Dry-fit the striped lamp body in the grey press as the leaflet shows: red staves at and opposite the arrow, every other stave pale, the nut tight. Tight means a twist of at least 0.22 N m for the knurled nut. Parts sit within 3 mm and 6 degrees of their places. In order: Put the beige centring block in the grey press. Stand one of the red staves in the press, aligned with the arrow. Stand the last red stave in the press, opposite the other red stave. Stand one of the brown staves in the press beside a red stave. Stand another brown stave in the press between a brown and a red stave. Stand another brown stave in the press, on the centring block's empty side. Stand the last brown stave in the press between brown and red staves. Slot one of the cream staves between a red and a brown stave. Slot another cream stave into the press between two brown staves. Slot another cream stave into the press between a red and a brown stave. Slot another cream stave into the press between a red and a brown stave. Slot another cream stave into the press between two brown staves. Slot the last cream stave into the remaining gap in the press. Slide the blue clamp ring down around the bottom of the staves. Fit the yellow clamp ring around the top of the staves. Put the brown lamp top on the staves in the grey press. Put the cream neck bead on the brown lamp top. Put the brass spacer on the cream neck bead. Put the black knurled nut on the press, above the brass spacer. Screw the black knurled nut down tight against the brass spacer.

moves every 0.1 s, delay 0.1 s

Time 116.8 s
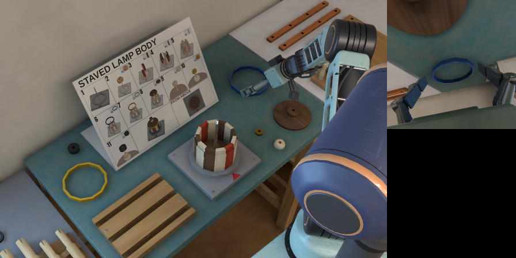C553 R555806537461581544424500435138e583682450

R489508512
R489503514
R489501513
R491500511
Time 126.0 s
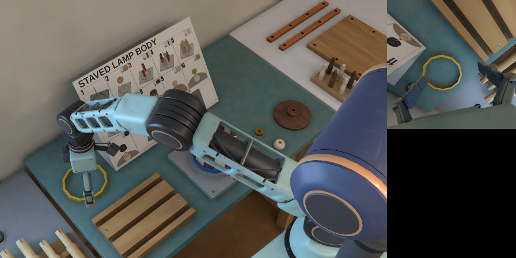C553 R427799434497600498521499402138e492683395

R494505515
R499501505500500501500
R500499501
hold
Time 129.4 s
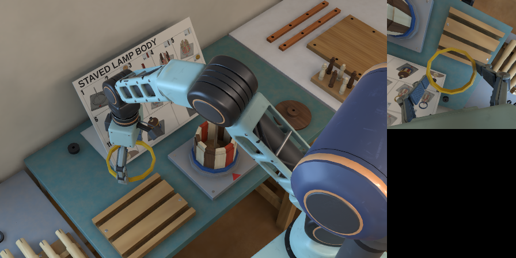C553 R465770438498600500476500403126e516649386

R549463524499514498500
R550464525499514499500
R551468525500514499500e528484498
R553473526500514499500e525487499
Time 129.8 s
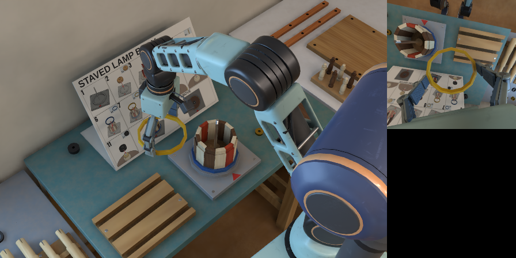C553 R486755448498600500456499410126e530640386

R553482525500513499500e522490502
R553492524500512499500
R547509519500512499500
R538525514500511499500
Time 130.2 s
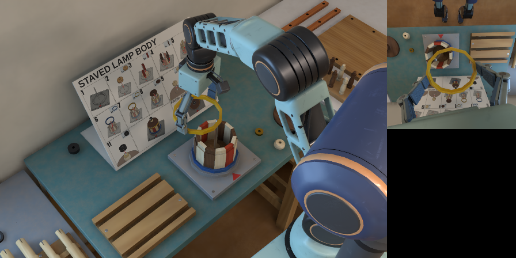C553 R508752458498600500440499420126e538637388

R527541510500511499500
R517548506501511500500
R509542502501510500500
R505531500501507500500
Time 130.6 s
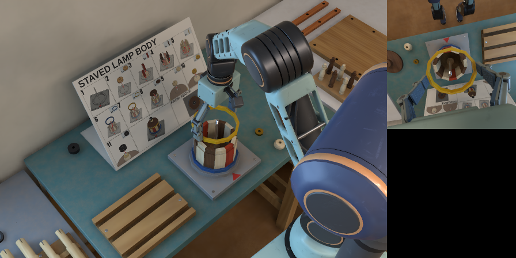C553 R517768461499600500429499430126e533641395

R502516500
R500505500500501500500
hold
hold
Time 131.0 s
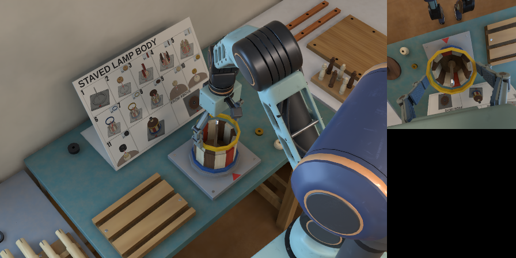C553 R518775461499600500425500433126e530644399

R500503500501500500500
R500508500
R499510500
R500510500500500501500
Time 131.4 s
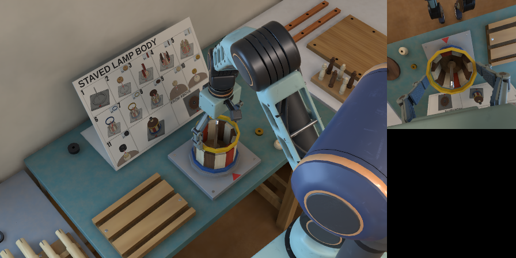C553 R517777461499600501425500433126e529644399

R500509500
R500507500e494504503
R500504500e494503500
Re498501500
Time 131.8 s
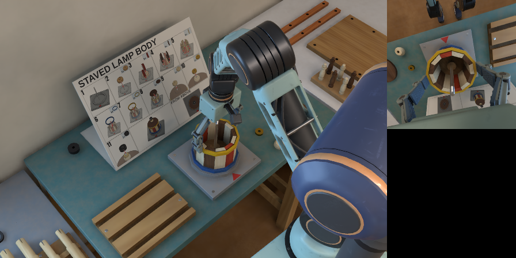C553 R517780461499600501425500433126e527646401

hold
hold
R500501500500500500512
hold
hold
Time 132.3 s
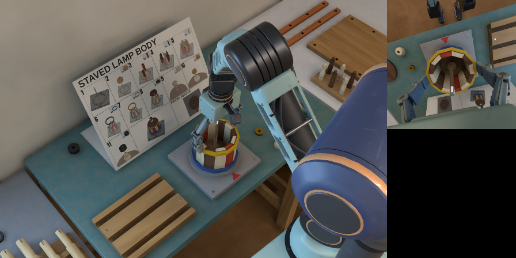C553 R517781461499600500425500433128e527647401

hold
hold
hold
R500488501500501500500
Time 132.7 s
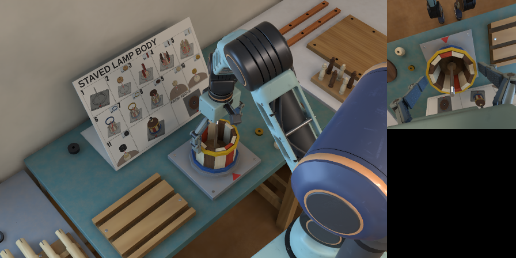C553 R517781461499600501425500433138e527647401

R501477504500502500490
R503473512500504500500
R506476523500506500483
R513485534500508500500
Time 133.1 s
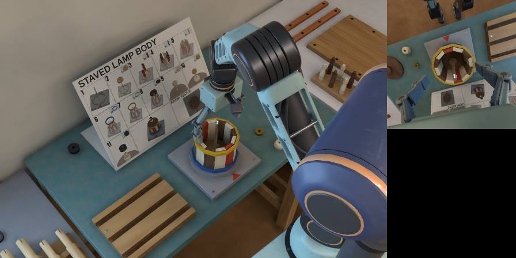C553 R518771465499600501422500437126e530644399

R521495540500509500487
R528503541500509500500
R534508537500509500486
R541512532500510500500
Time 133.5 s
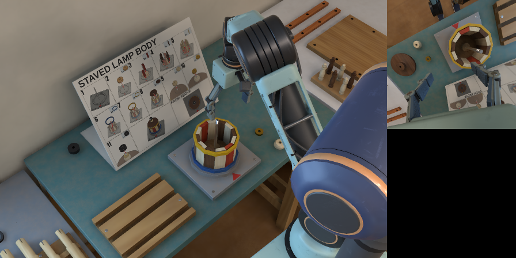C553 R528770482499600500415499448108e530648408

R545515527500510500483e507517528
R551518524501510499500
R555520521501511499481
R558521519501512500500
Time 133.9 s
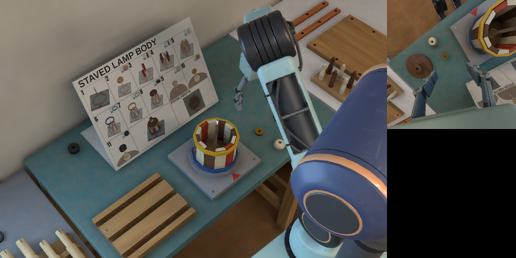C553 R549777493500600500408500462085e534656421

R557522518500512500482
R555524519500511499500
R550525520500511499489
R537523517501509500500
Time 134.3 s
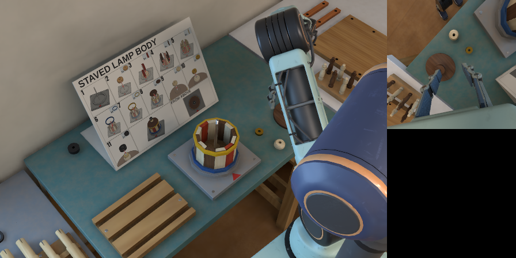C553 R576788503500600499402500481058e546668439

R522519512501506500500e509519516
R510511506
hold
hold
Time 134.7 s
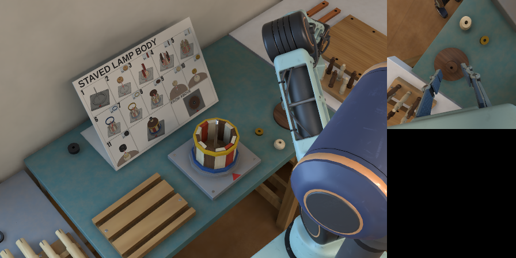C553 R582794506499600499401499486058e549673443

hold
R500506501
R500512500
R499516500
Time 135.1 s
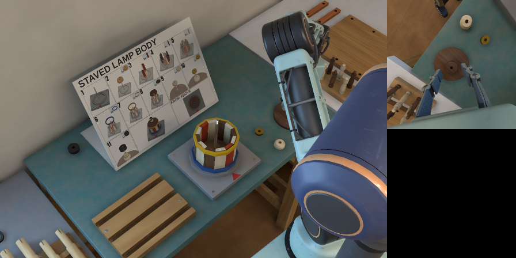C553 R582796506500600500401500486058e549674444

R500515500
R500512500
R500508500
hold
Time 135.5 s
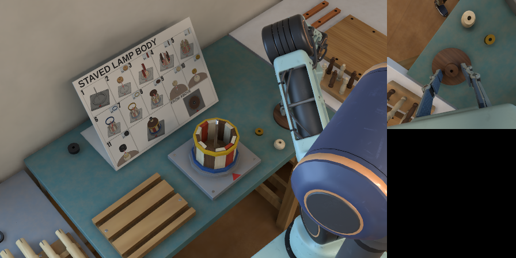C553 R582801506500600500401500486058e550677446

hold
hold
R499500500500500500470
hold
R500500500
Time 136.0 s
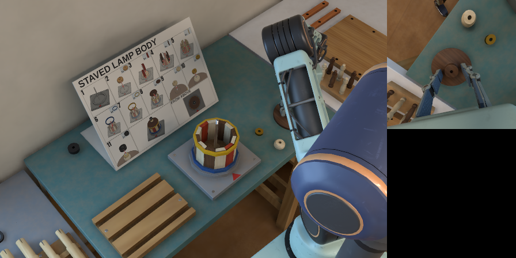C553 R582802506500600500401500486055e550677446

hold
hold
hold
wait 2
R496489498
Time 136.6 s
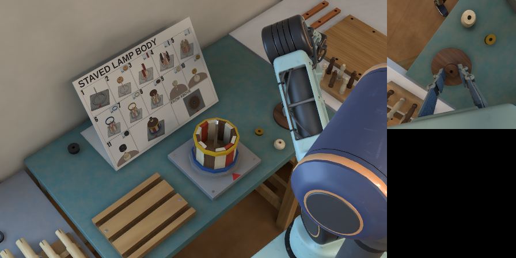C553 R582802506500600500401500486039e550677446

R491476494
R479464486
R468459478
R462457473e474465462
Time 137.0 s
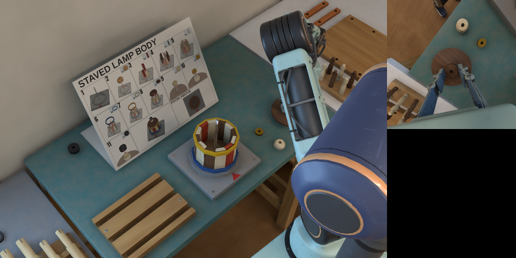C553 R577793503500600500401500486039e547670440

R460458471
R459459472
R458459471
R458460471
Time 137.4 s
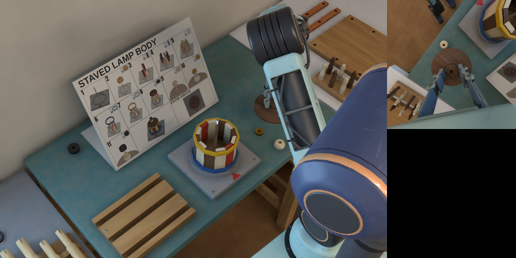C553 R560774491500600501401500486039e537654422

R457460471
R457461470
R457464470e498482458
R455467469
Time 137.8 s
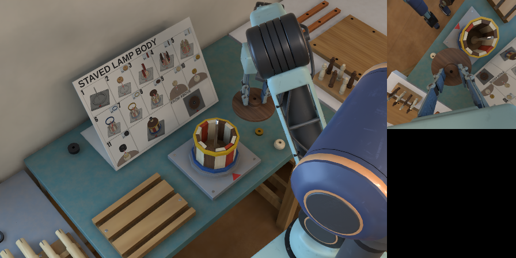C553 R541757478500600501401500486039e535643402

R454472469
R461484473
R469497479
R479509486499500500500
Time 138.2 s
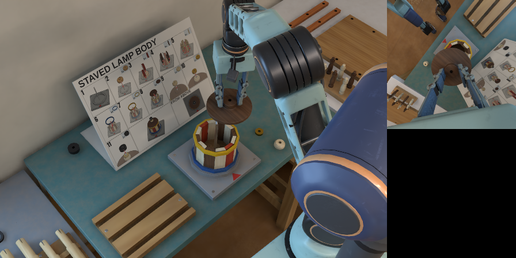C553 R523746465500600500401500486039e537637388

R489516493
R496512497
R499504499
hold
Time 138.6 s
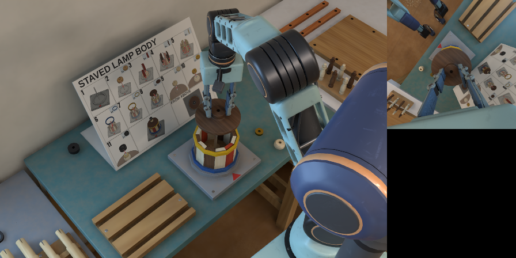C553 R517750461500600499401500486039e534638387

hold
R500503500
R500506500501500500500
R500509500
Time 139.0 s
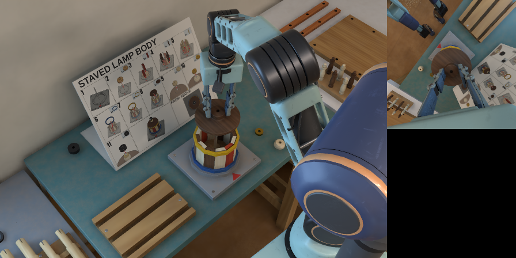C553 R517751461500600499401500486039e534638387

R500511499
R500516500
R501521500
R500528500
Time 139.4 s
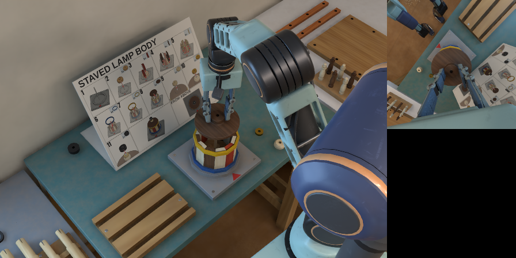C553 R517757461500600500401500486039e531640389

R500530500
R500524500
R500515500e491507505
hold
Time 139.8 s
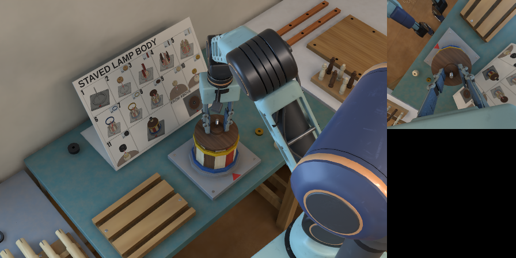C553 R517768461500600500401500486039e527643393

R500501499
hold
R500500500
R500500500500500500515
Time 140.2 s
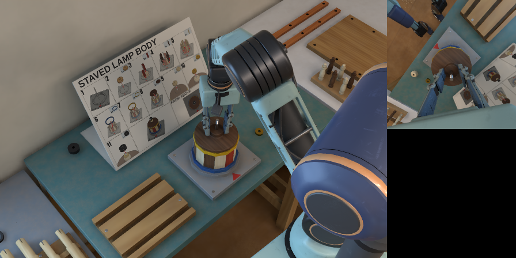C553 R517770461500600501401500486039e526644393

hold
hold
hold
hold
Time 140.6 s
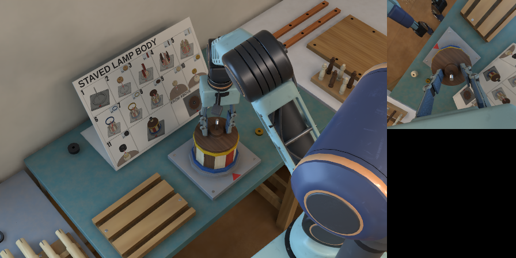C553 R517770461500600501401500486054e526644393

hold
R500490500
R501478500
R505467501
R510463502
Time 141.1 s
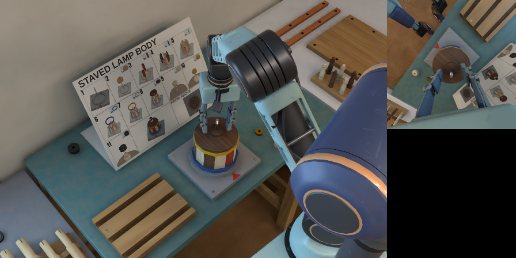C553 R517765461500600501401500486054e528642391

R517470503
R524482504
R531497506
R536510507499500500497
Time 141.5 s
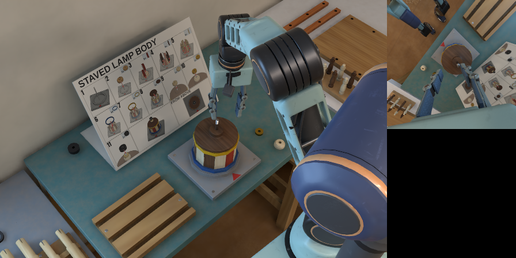C553 R524753462500600501401500486054e537637388

R541522510
R544531511
R543536513
R542538513e495517536
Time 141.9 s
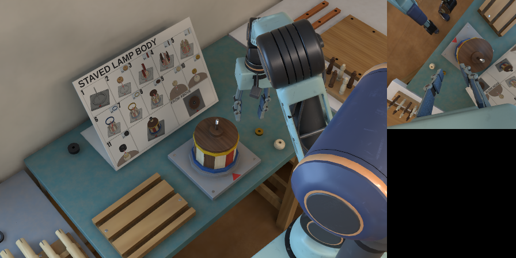C553 R542761466499600500401499486051e538639396

R541540514e498520539
R537542514
R533543513
R528543510
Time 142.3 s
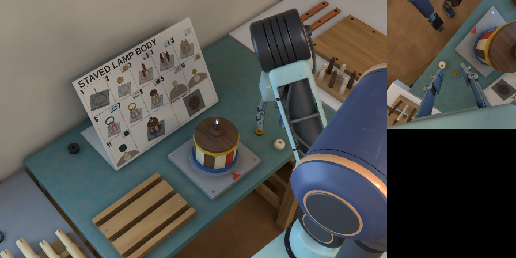C553 R561781473500600499401499486051e539650418

R518536506
R509526502
R503512501
hold
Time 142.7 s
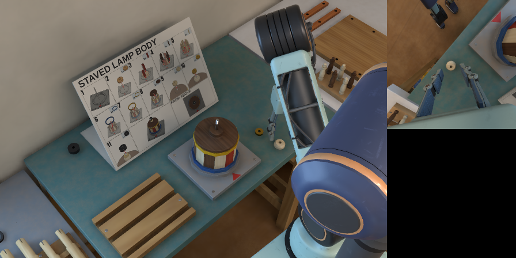C553 R568794475500600499401500486051e542656427

R500500500
hold
R500501500
R500504500
